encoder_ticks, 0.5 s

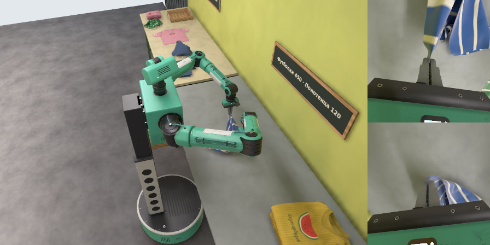R joints 100 36 -116 107 -88 69 -22, 551 -161 1019, -1 -1 -100, -100 0 1, 3. L joints 90 37 -104 106 85 -77 -20, 553 146 1016, 1 0 -100, -100 0 -1, 3. Torso joints 759. Base. Camera -40 -1236 2297, 13 73 -68, 97 -23 -6
3183,2459,725,3260,1046,2828,1803,3,3071,2469,868,3255,3016,1177,1820,3,759,0,0,2048

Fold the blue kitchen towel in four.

3250,2458,767,3213,1134,2902,1737,0,3140,2464,911,3209,3101,1108,1766,0,760,0,0,2048
